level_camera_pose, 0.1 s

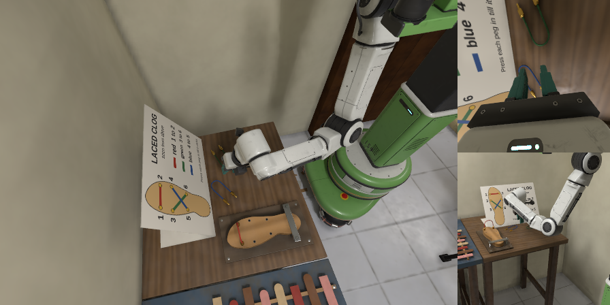R -52 712 373, -36 92 16, 91 31 29, 28. Base. Camera 790, -6 85 53, 100 7 0
R487678343464592516591531529028 B500500500

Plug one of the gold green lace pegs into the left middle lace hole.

R485679354458584534587526542028
